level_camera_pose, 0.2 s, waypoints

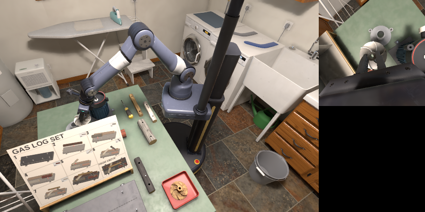R -401 751 598, -42 91 -6, -12 1 99, 24. Base. Camera 1724, 3 74 68, 100 -5 0
R400688400458591494488501599024 B500500500

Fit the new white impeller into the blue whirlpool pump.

R401678409458591497495501600002
